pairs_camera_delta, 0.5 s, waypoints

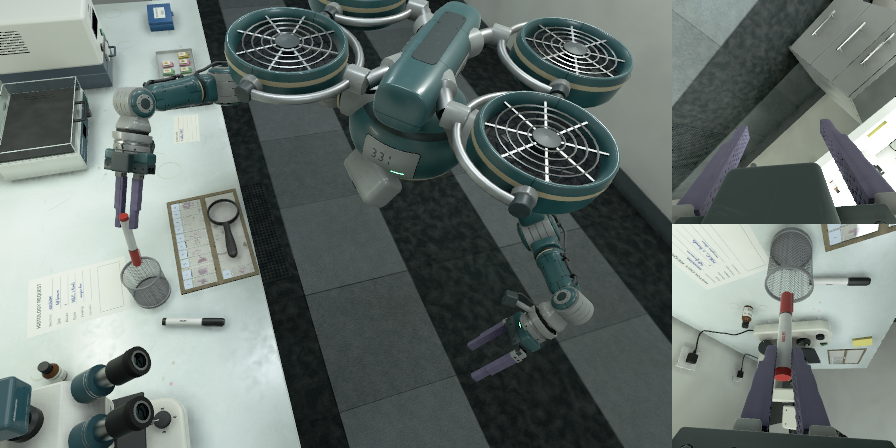R -410 -4 816, -13 98 13, 99 13 0, 16. L 305 295 908, -66 60 45, -19 45 -87, 80. Camera 918, 8 -59 -81

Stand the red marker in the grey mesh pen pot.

R: position x=-3 y=+34 z=+39 rotation rx=+0.2 ry=-0.4 rz=-0.4 grip=-15 | L: position x=+0 y=+0 z=+0
